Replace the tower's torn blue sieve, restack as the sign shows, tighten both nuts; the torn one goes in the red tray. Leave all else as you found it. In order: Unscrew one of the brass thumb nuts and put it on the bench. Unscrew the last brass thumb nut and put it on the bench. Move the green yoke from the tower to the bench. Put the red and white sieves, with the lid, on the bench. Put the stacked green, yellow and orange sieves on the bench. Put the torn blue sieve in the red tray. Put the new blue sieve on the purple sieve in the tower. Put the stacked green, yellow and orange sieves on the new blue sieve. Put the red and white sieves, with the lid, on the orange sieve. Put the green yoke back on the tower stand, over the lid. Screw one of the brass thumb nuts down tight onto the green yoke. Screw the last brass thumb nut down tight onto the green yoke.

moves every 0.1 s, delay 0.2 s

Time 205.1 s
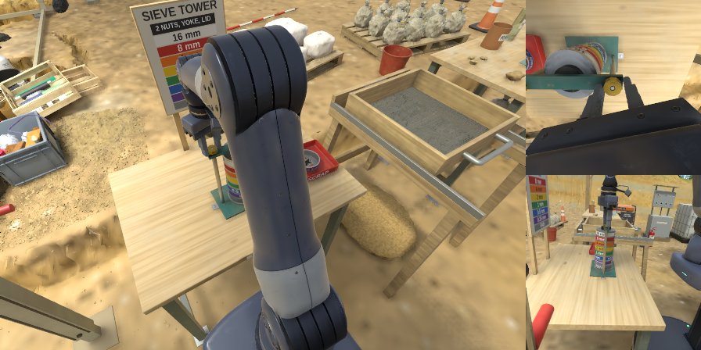C549 R462628387500600500446500416035e497537318

R501499499500449501500
R501499500500450500500
R501500500500449500500
R501500499499449500500
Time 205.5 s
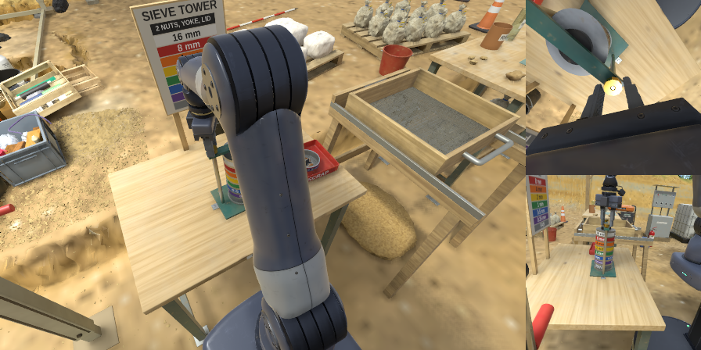C549 R462628387500600500519500402035e497536318

R501499499499450500500
R500499500500450500500
R500499500500450501500
R501499499500450501500
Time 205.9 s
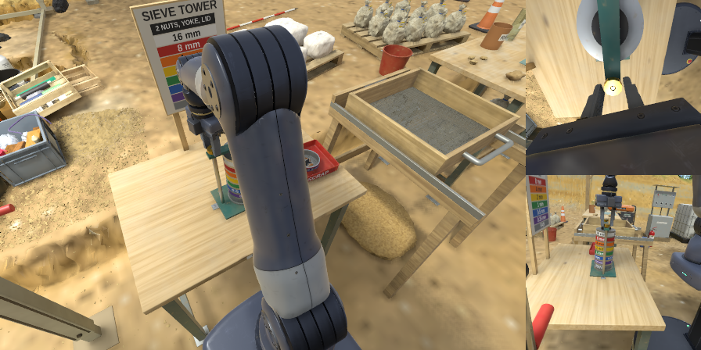C549 R462628387500600500582499443035e497536318

R501500499500450500500
R501500500500449500500
R501499500499450500500
R501499499499450500500
